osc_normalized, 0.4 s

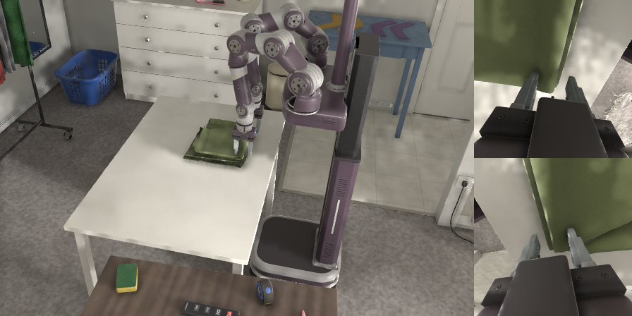R 295 -93 64, 1 0 -100, 100 0 1, 50. L 295 101 63, 0 0 -100, -100 -1 0, 50. Base. Camera -5 1772 1264, 15 -79 -59, -98 -22 3

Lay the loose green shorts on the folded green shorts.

[0.001, -0.009, 0.321, 0.012, 0.008, 0.000, -0.16, 0.004, 0.009, 0.322, 0.008, -0.011, 0.000, -0.17, 0.000, 0.000, 0.000]
